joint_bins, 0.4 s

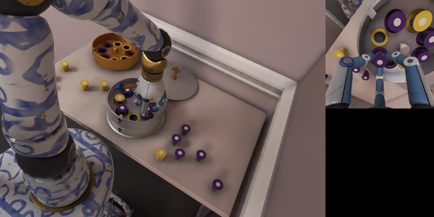R joints -28 4 -41 130 4 46 -32, 370 -65 96, 1 0 -100, 96 29 1, 28, tips 0 -22 146, 20 11 146, -19 11 146. Torso joints 449. Base. Camera -44 -277 664, 60 23 -77, 51 -85 14

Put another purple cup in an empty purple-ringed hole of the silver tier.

131 134 129 132 135 119 122 47 128 124 130 133 130 130 123 130 130 128 128 128 128
